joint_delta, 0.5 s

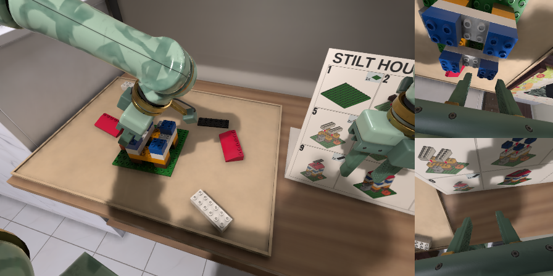R joints 106 33 -83 106 135 -121 -79, 497 -126 131, 0 0 -100, 23 -97 0, 43. L joints 140 47 -133 128 139 -122 37, 393 335 112, -14 56 -82, -97 -24 0, 43. Torso joints 211. Base. Head 27 48. Camera 194 36 442, 60 30 -74, 45 -89 0

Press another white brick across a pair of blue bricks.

R499500500500499500500500 L468581541347434460304500 B500500500 E500500
